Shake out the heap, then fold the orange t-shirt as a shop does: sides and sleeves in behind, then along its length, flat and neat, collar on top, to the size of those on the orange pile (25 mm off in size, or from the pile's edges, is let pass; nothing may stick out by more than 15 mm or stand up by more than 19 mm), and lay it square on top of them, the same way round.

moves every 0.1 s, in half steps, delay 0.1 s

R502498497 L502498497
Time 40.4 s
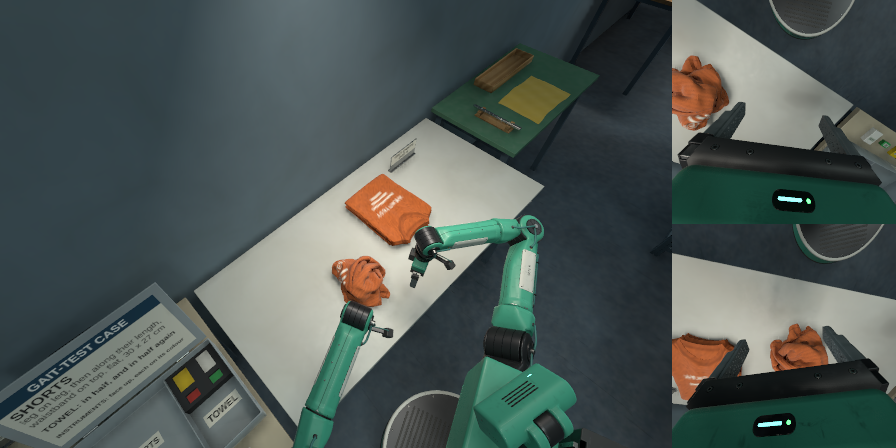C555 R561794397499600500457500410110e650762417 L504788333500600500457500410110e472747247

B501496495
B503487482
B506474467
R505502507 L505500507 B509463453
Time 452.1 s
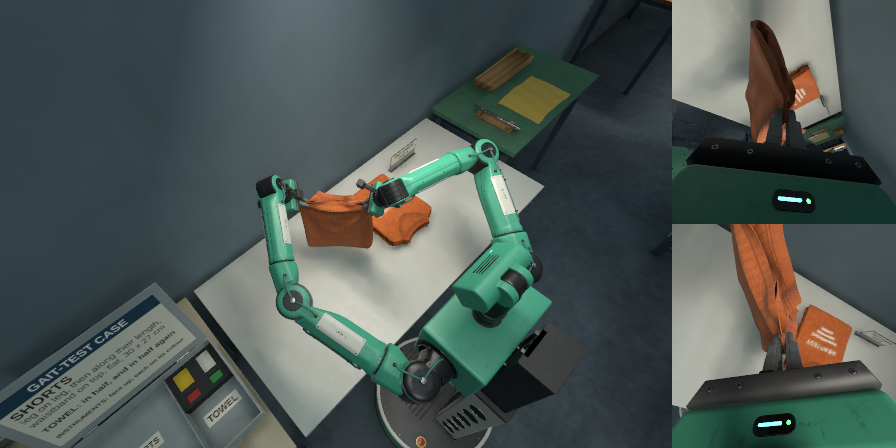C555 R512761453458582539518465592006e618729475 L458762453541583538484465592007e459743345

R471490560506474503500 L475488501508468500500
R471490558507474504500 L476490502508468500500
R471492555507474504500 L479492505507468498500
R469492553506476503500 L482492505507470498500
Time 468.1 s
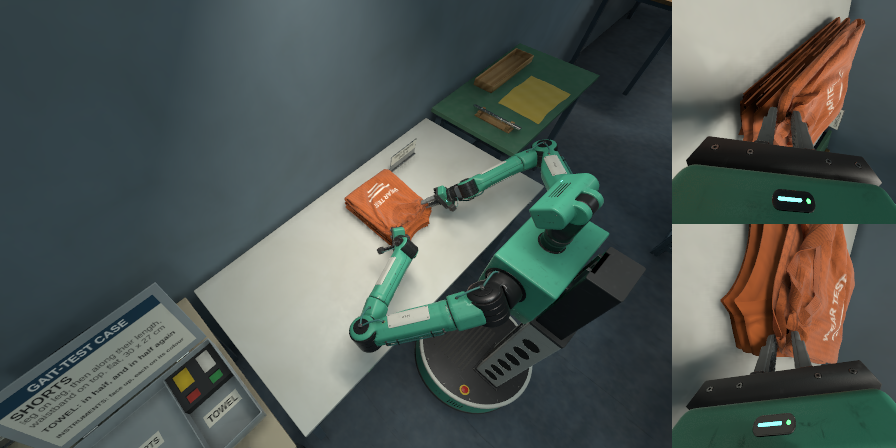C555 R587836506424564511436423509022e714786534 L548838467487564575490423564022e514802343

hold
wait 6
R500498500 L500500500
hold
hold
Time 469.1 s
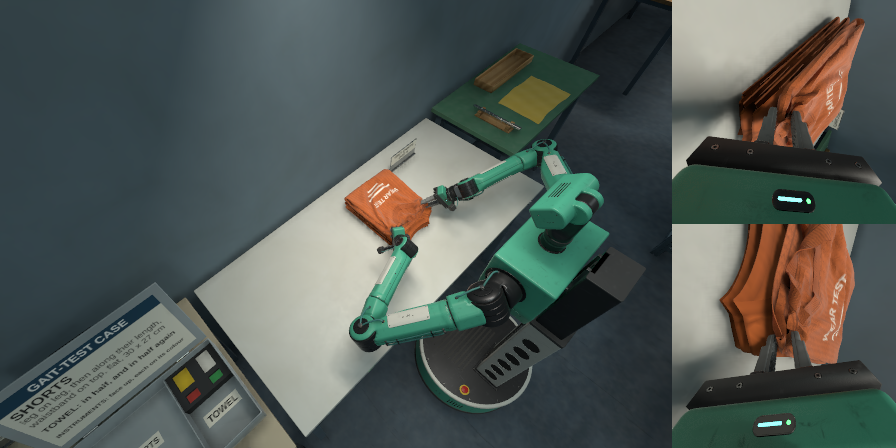C555 R586836507424564511436423509022e714786534 L548838468488564576490423564022e514802344

hold
R504498498 L503498497
R507498498 L503496494
R510496498 L502494489501498499500
R514494497e510490501 L502494486
R518492495499500501500 L505492483501500501500
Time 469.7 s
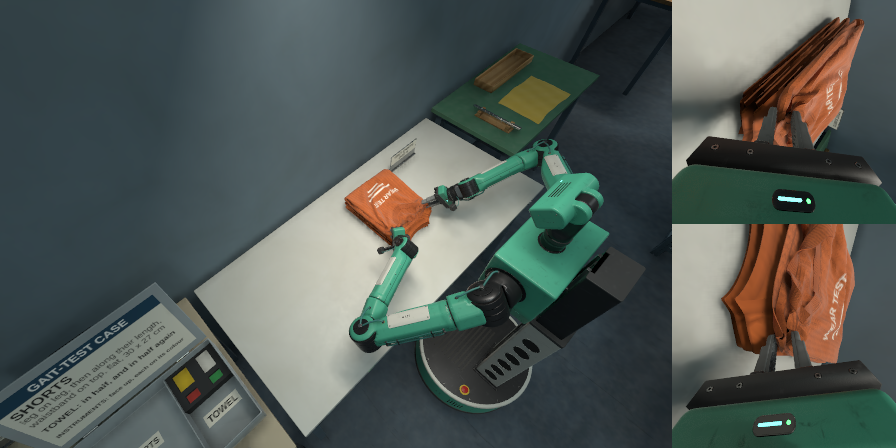C555 R588835507424564511436423509022e715784534 L548837466487564576489423563022e514802342

R520490494 L505492480501500501500
R524490495 L506492476
R528488496 L504490472
R531488496 L506488467e497484473
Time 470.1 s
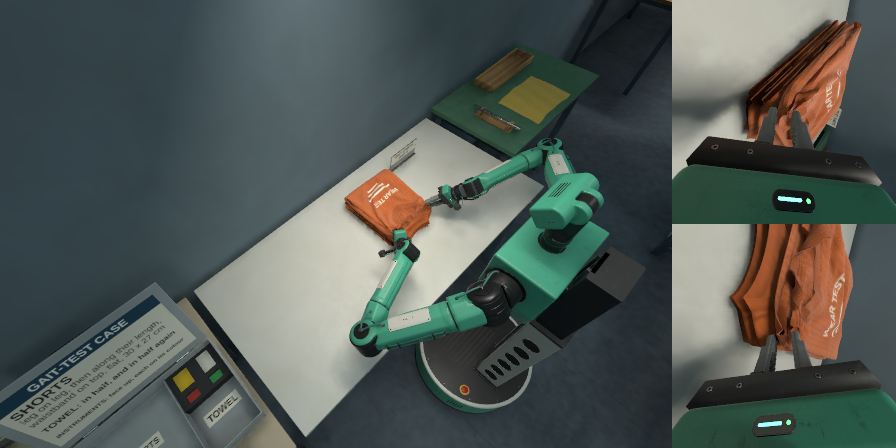C555 R592834506424564511437423509022e721783533 L549835462487564576489423563022e514800337

R531488496500500500508 L507488469500498500509e498484476
R525488493498506496500 L506488476494494497500
R518488492495512487500 L504486484487492496500
R514486491494518480500 L504486490481488494500
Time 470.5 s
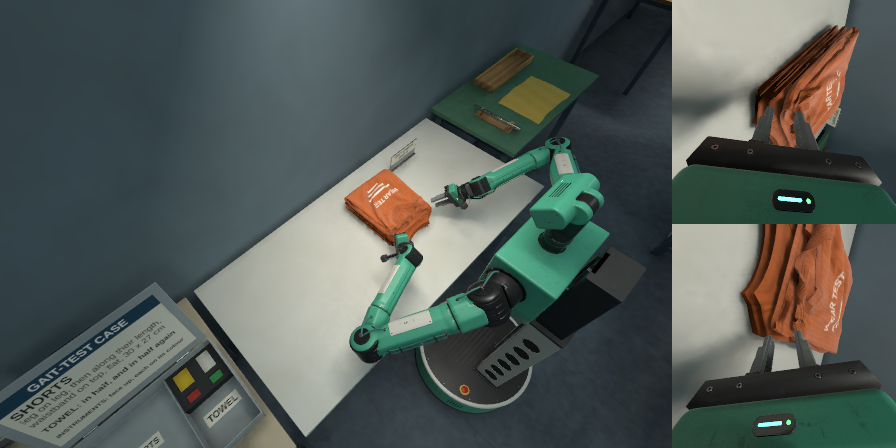C555 R599831505426566513435425512030e724781533 L550833456486566574486425565031e513797335

R511484491492522476500 L504486493479486494500
R512484490492522476500 L505482494476486494500
R509482490492522479500 L505480494476486494500
R508482488492520479500 L505480494479488494500
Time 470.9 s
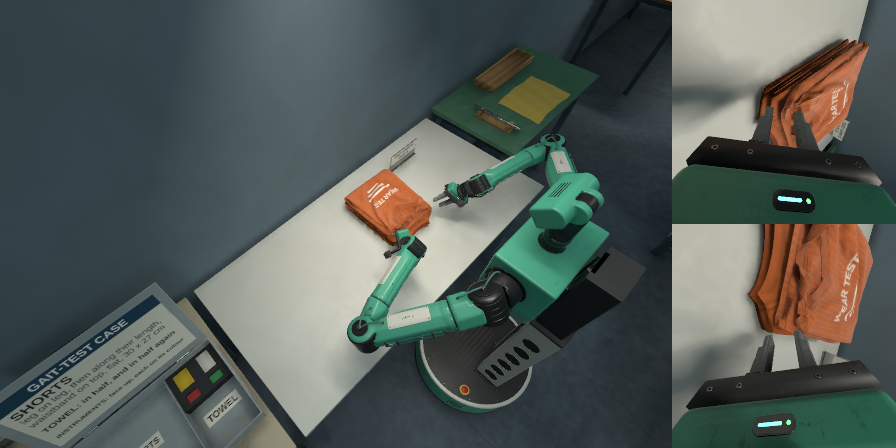C555 R601828503441578519427438527030e715778535 L551830454482578560476437574031e511796345

R505480488492518479500e447476511 L507480495480488495500e491482551
R501480490495518482500 L508480497481488497500
R501484490495516485500 L507482498483490495500
R498486490495512487500 L506484500486492495500
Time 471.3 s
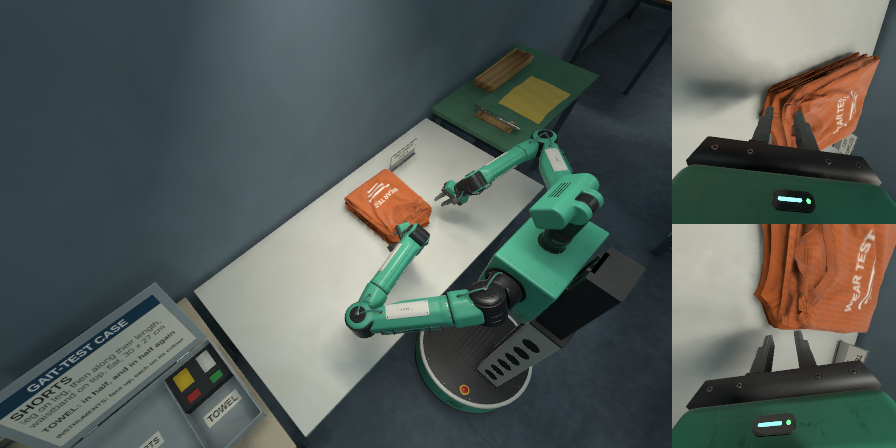C555 R602824501456587522423451541030e705774537 L552826454480587546467450580031e510792356

R497486492497510489500 L507486498489494498500
R498490493497508492500 L504490498493496499500
R500492494498504496500 L503492500496496499500
hold
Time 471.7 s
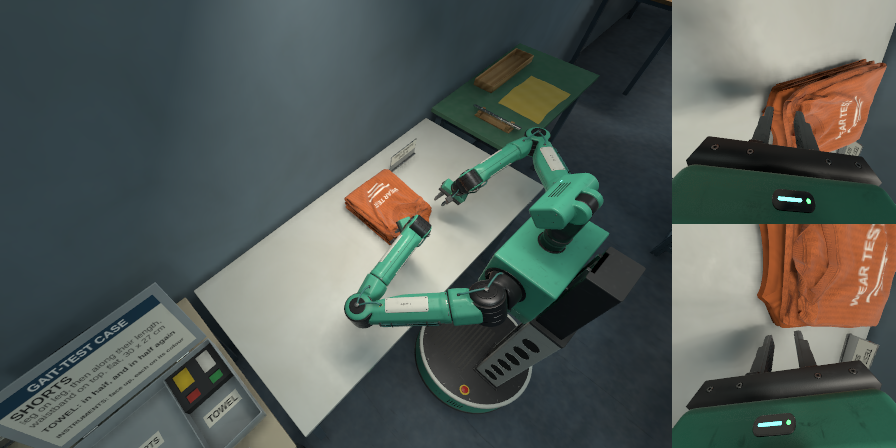C555 R601822499464591522423458548030e699772538 L553823454480590538462457582031e510791361

hold
hold
R494500500499502499506 L500500506499500499505
R486502503497502494500 L502502515494500497500
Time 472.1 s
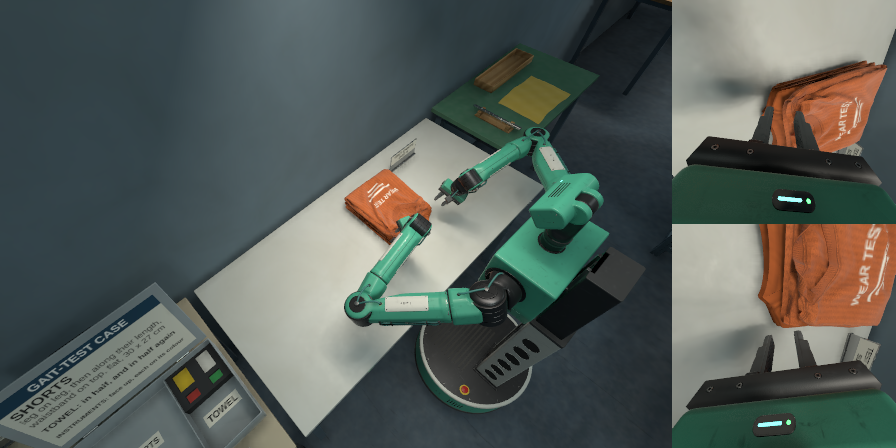C555 R601822499464591522423458548030e698772538 L553823454480591537462458582031e510791362

R476506505494502492500 L501504528493502496500
R468508508493502490500 L500506538490502493500
R462508509491504489500 L499504543487500493500
R459506509491504489500 L500504544487500493500
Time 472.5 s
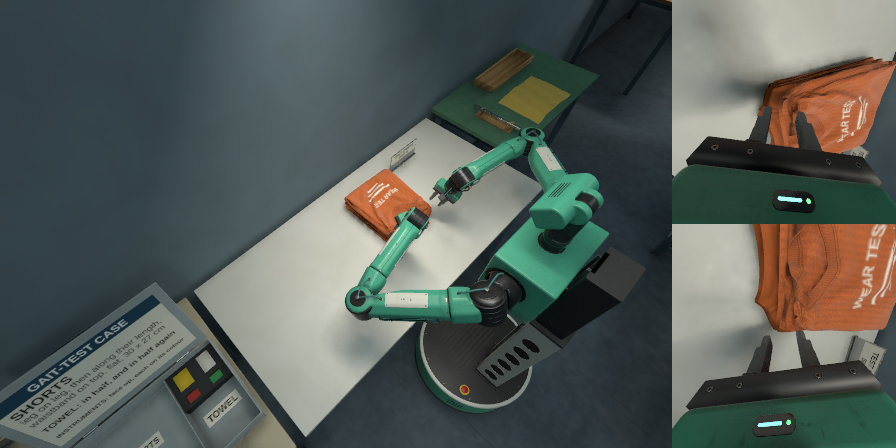C555 R595824501471594518421466552036e690772537 L553825461484594531461465585036e511791371

R462506509491504489500 L502506542488500492500
R468506506493502490500 L502506540490500493500
R475504504495502493500 L500502530491502495500
R483502504496502496500 L501500517494502497500
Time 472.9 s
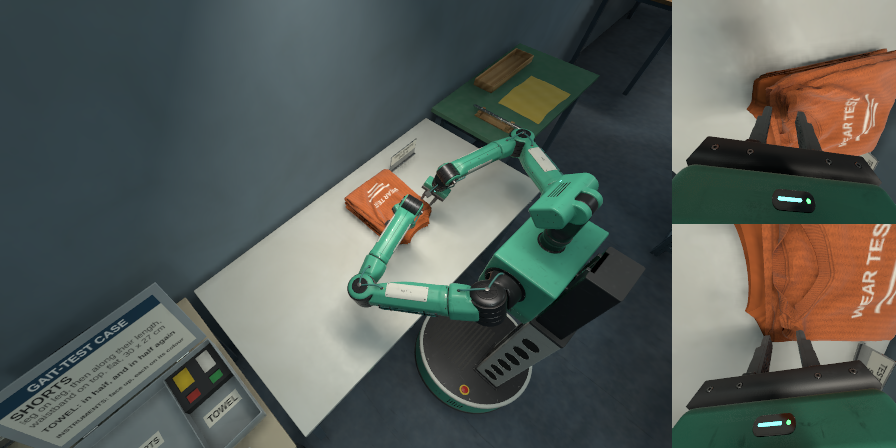C555 R586825503479597512420476555036e681772536 L553826471490597522459476588036e513791381

L502498507
hold
hold
hold
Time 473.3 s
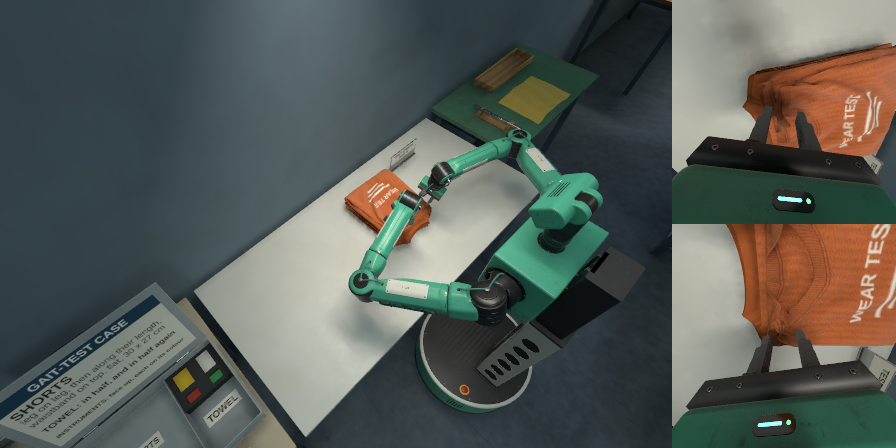C555 R585826504480597511421478556036e681773536 L553826472490597520460477589036e514791382

R499502499500500500506 L503504500500498500503
R496508496 L504508501
R494514495 L506514503
R494518495 L506520503
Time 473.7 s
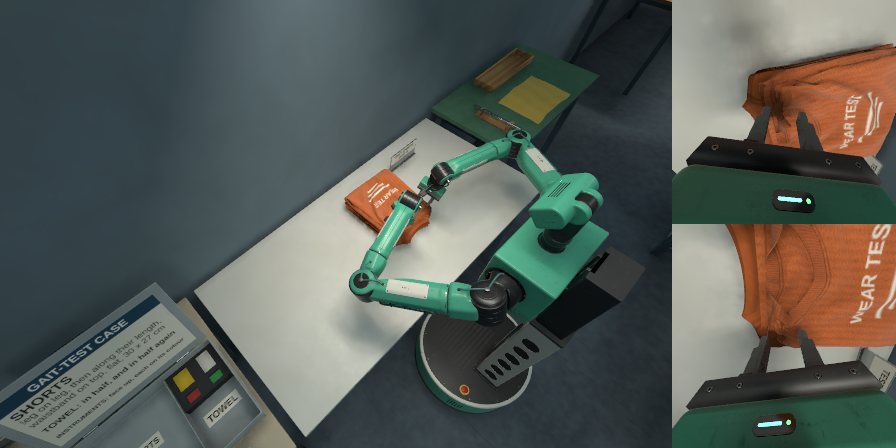C555 R584827503480597511421478556042e679774536 L553828473490597520459478588039e514792383

R496522496 L504524501
R497524497 L503524500
R499524499 L503524500
R500522500 L500522500
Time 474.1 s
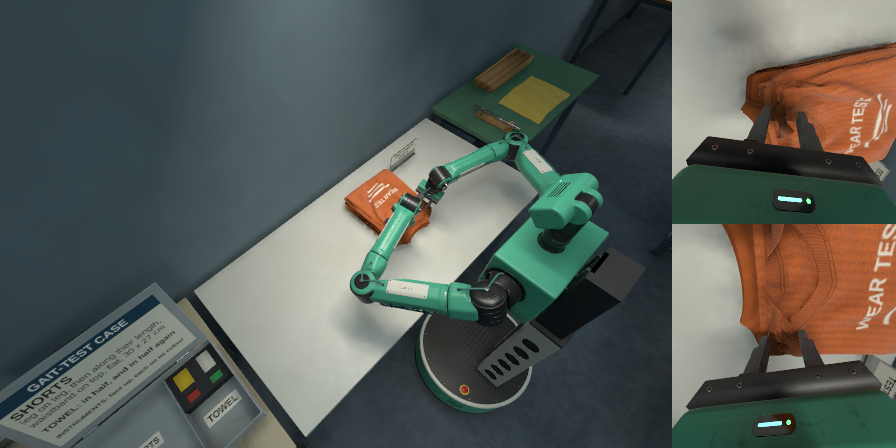C555 R583832503481598511420478556042e678777535 L554833473490597520459478588039e515795383

R500516500 L500518500
R500510500 L500510500
R501504499 L500504500
hold
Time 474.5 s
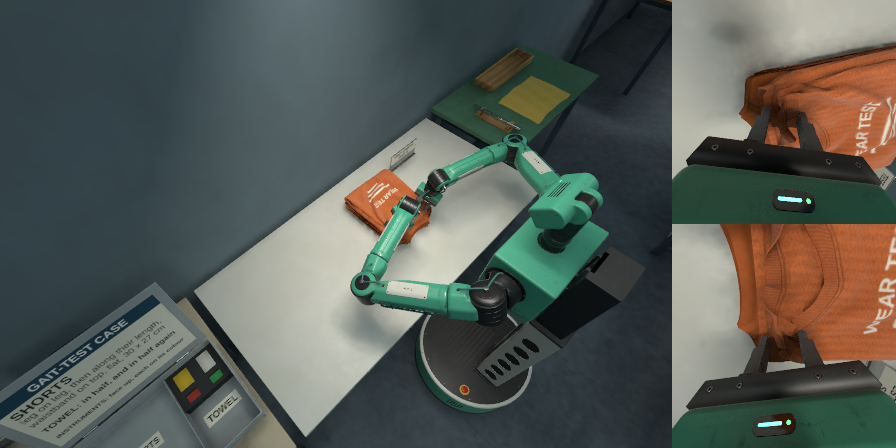C555 R582836503480597511421478557042e678778535 L553837474490597520459478588039e515796382

hold
hold
R501498499500500500490 L501498499500500500485
R501498499500500500490
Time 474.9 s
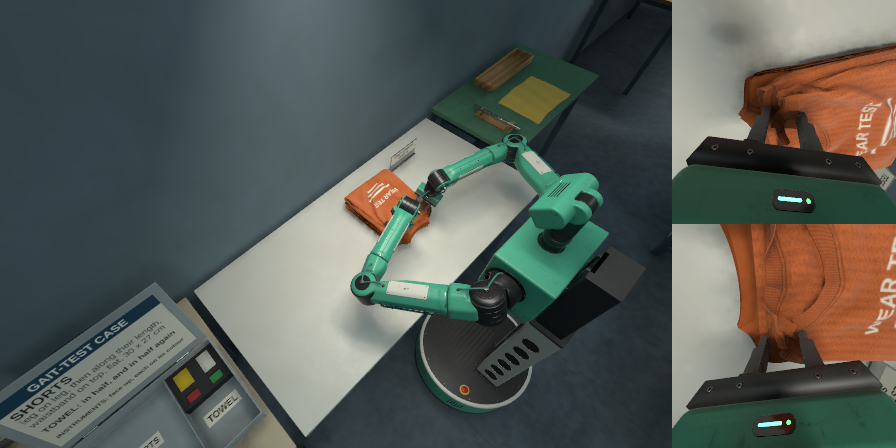C555 R583836503480597511421478557034e679778535 L553837474490597520459478588027e515797382

R501498499500500500490
hold
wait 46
R501498499500500500490 L501498499500500500490
R501498499500500500490 L501498499500500500490
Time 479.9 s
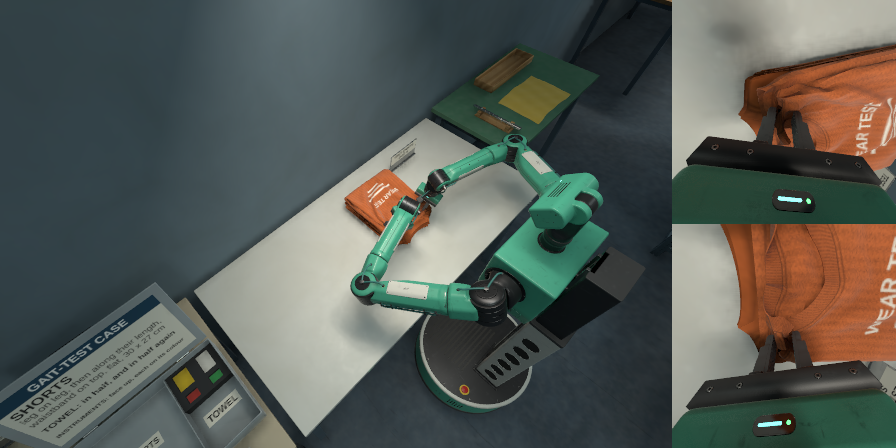C555 R583836503481598511420478557024e679778535 L553837474490597520459478588024e515797382

R501498499501500501492 L501498499500500500490
R501498499501500501493 L501498499500500500493
R501500499500500500495 L501498499500500500493
L501498499500500500494
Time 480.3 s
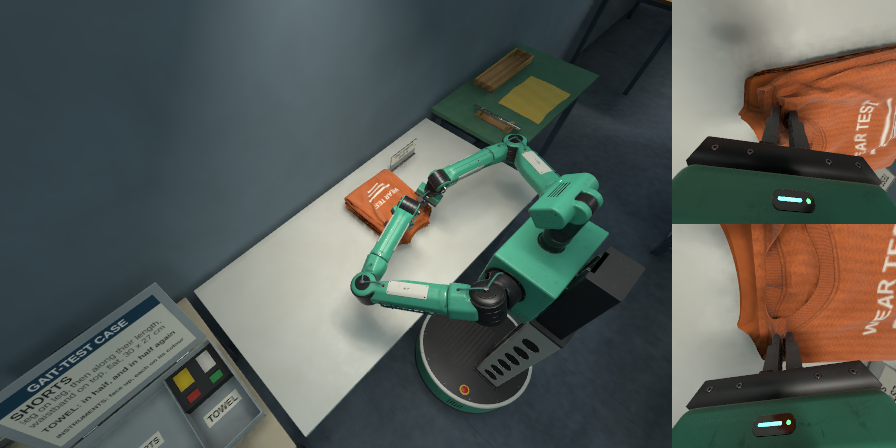C555 R583836503480597511421477556004e679778535 L553837474491597520459478588005e515796382

hold
R501498499
hold
R501498499501500499490
hold
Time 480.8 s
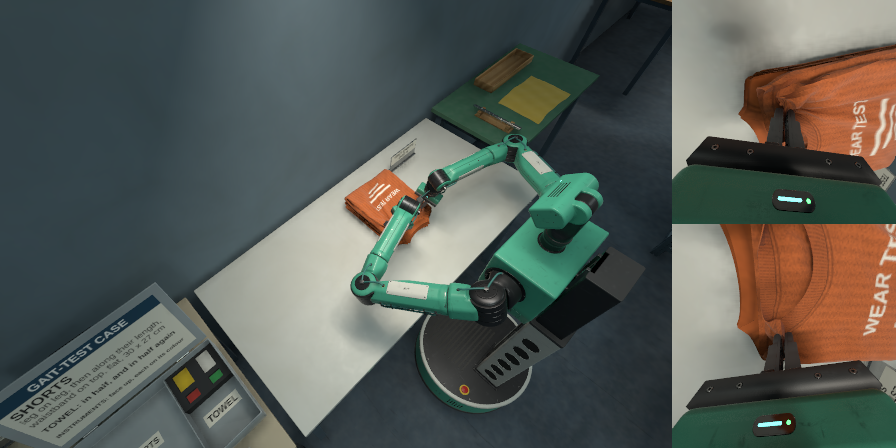C555 R583836503480597511421478556003e678778535 L553837474491597520459478588005e515796382

R501500499500500500500
hold
hold
hold
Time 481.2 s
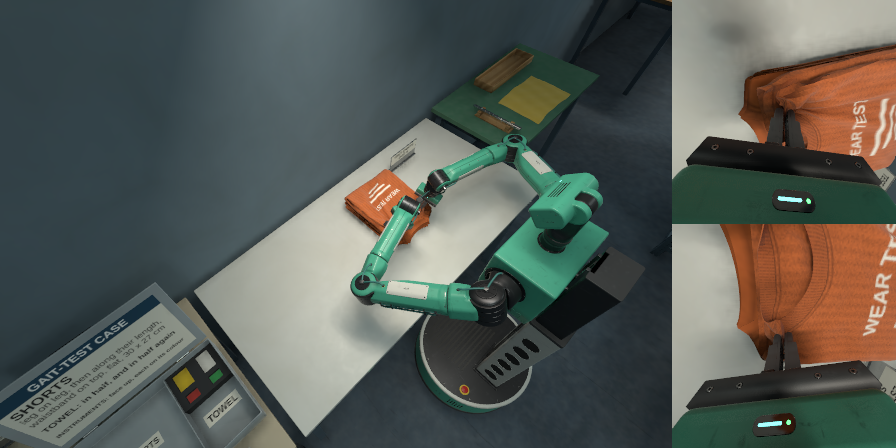C555 R582836503480597511420478556003e678778535 L553837474491597520459478588005e515796382

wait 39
R503496497501500501500 L503496497503500500500
R504494496502500504500 L504494496506498503500e497494494
R507492495505500507500 L504492493507498504500
R508490494505500510500 L505490494509498505500
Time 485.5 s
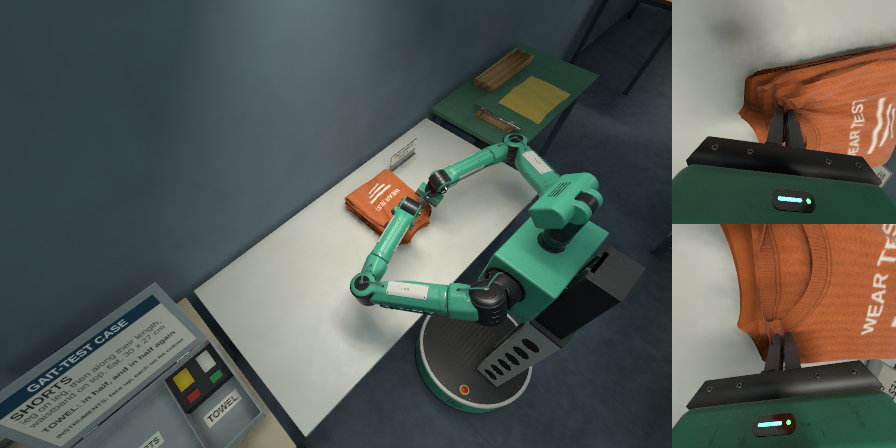C555 R583835503478597513421474556003e680778535 L554836473489597524459474587005e515796381

R508492491508500512500 L507492493513498507500
R508494491509500514500 L507494490514498508500
R511496488510500512500 L508496488514496508495
R511496488510500512500e511498502 L509498487514496508500
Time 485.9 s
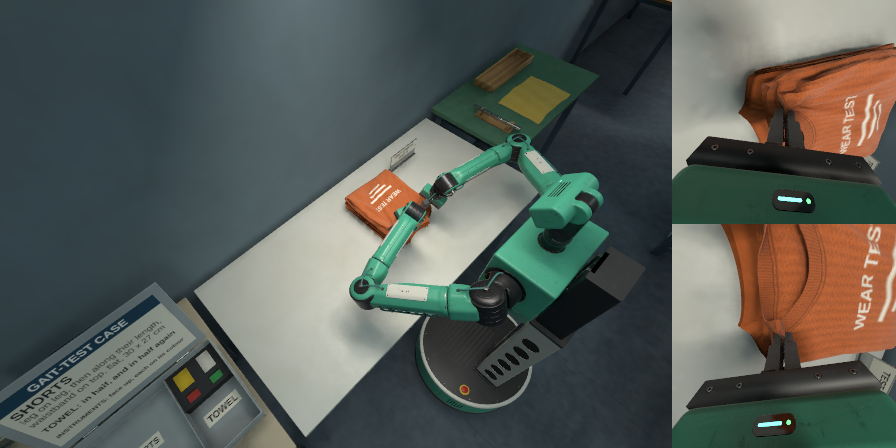C555 R585834501468593519424463554003e684778536 L555835471483593533458463583004e514797377

R511498488508500512500 L509498487513496507500
R509496490506500511500 L508498488512498505500
R508498491506500508500 L507498493510498504500
R505498494504500504500 L505498494
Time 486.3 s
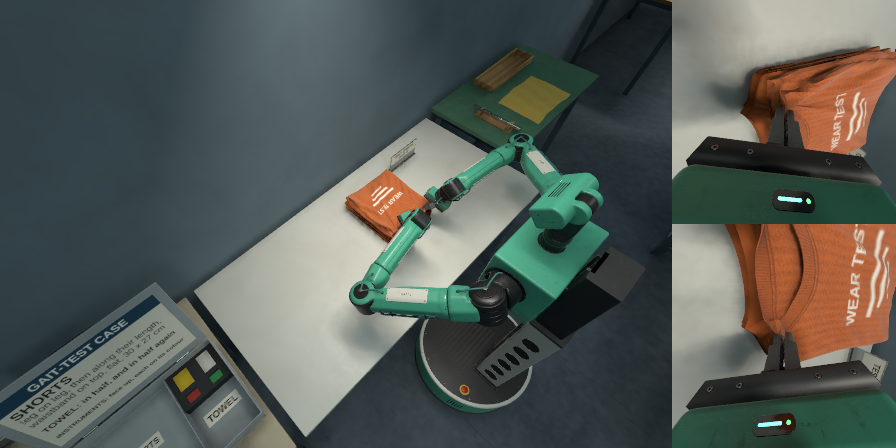C555 R587834499461589524427454552003e686779536 L557835469479589541458454578003e514799374

L503500494501500501500
hold
hold
hold
R501498499502500504500 L501498499501500501500
